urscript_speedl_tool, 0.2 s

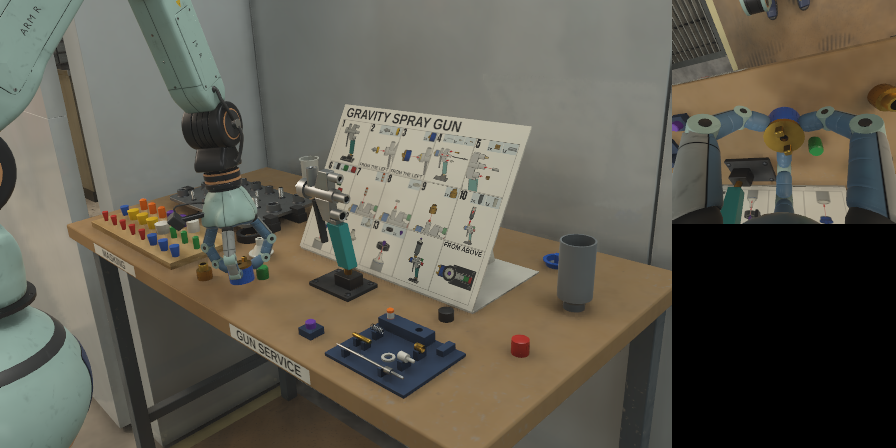R -194 443 972, 7 99 -9, -1 9 100, 35, tips 0 -25 132, 22 13 132, -22 13 132. Base. Camera 1268, -2 35 94, 100 7 0

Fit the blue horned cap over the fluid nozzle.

speedl(in_tool([-0.050, 0.068, -0.096, 0.70, -0.40, -1.65]), a=5)
rq_move(218)
set_thumb([0.000, 0.000, 0.000])
set_index([0.005, 0.005, 0.005])
set_middle([-0.005, 0.003, 0.005])
set_base([0.000, 0.000, 0.00])
